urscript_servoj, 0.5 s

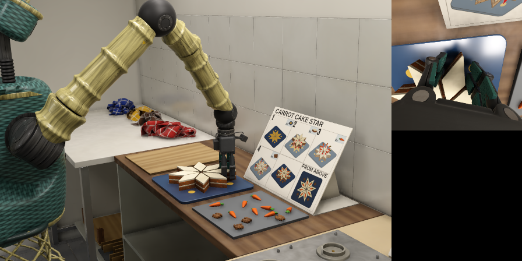R joints 138 12 11 103 -27 -38 48, 750 -222 42, 0 0 -100, -45 -89 0, 54. Torso joints 589. Base. Camera -271 -1744 677, 49 84 -25, 86 -51 -4
servoj([2.4005, 0.2094, 0.1866, 1.8012, -0.4654, -0.6688, 0.8453])
rq_move(132)
set_torso([0.589])
set_base([0.000, 0.000, 0.0000])

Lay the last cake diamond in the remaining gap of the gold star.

servoj([2.3859, 0.2180, 0.1873, 1.7679, -0.4624, -0.6880, 0.8291])
set_base([0.000, 0.000, 0.0001])
